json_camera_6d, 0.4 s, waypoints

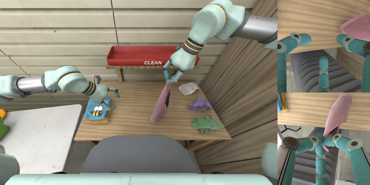R 144 -60 442, -25 60 76, 82 55 -17, 0, tips 0 -7 143, 4 6 142, -9 -2 142. L -142 46 522, 42 39 82, 69 -73 0, 51, tips 0 33 146, 29 -17 147, -29 -16 147. Base. Head 0 48. Camera 700, 0 -67 -75
{"right": {"position": [0.144, -0.060, 0.442], "rotation": [0.517, -0.577, 0.632, 0.818, 0.550, -0.167], "gripper": 0.000, "thumb": [0.000, -0.007, 0.143], "index": [0.004, 0.006, 0.142], "middle": [-0.009, -0.002, 0.142]}, "left": {"position": [-0.142, 0.046, 0.522], "rotation": [-0.597, -0.565, 0.569, 0.685, -0.728, -0.003], "gripper": 0.051, "thumb": [0.000, 0.033, 0.146], "index": [0.029, -0.017, 0.147], "middle": [-0.029, -0.016, 0.147]}, "base": [0.000, 0.000, 0.000], "head": [0.000, 0.838]}

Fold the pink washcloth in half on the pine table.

{"right": {"position": [0.152, -0.070, 0.442], "rotation": [0.774, -0.361, 0.521, 0.587, 0.719, -0.373], "gripper": 0.032, "thumb": [0.000, 0.017, 0.125], "index": [-0.024, -0.014, 0.113], "middle": [0.024, -0.014, 0.114]}, "left": {"position": [-0.108, 0.060, 0.527], "rotation": [-0.567, -0.537, 0.624, 0.610, -0.783, -0.119], "gripper": 0.056, "thumb": [0.000, 0.036, 0.146], "index": [0.031, -0.018, 0.147], "middle": [-0.030, -0.017, 0.147]}, "base": [0.000, 0.000, 0.000], "head": [0.001, 0.838]}
